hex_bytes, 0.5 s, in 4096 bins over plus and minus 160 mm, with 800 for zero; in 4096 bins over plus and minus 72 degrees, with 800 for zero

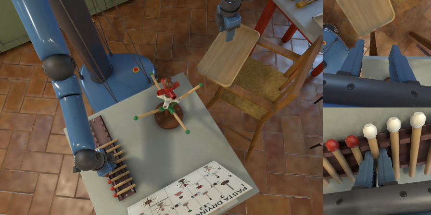R -235 1032 167, 15 99 8, -46 0 89, 10. L 234 806 643, 13 99 1, 33 -3 -94, 44. Base. Camera 1859, -3 93 38, 100 3 0

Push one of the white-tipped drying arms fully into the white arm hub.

66092562C85C7E2961E7E800800800800800800893800800800
